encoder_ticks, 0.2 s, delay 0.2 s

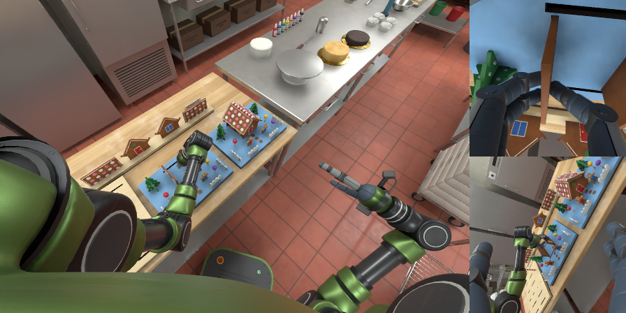R joints 38 -12 129 112 -101 92, 417 -192 1247, 57 74 -36, 22 -56 -80, 126, tips 0 -75 146, 12 74 147, -12 74 147. L joints 6 6 87 -40 -108 -34, 498 373 926, 27 32 -91, -86 51 -8, 1, tips 0 9 145, 12 -10 146, -12 -10 146. Torso joints 783. Base. Camera 98 18 1773, 50 13 -86, 26 -97 0
2483,1917,3510,3321,894,3095,126,0,-75,146,12,74,147,-12,74,147,2117,2111,3039,1595,817,1658,1,0,9,145,12,-10,146,-12,-10,146,783,0,0,2048

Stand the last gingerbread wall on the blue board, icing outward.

2483,1917,3510,3321,894,3095,126,0,-75,146,12,74,147,-12,74,147,2117,2111,3034,1597,822,1663,4,0,10,145,12,-12,146,-12,-11,146,783,0,0,2048
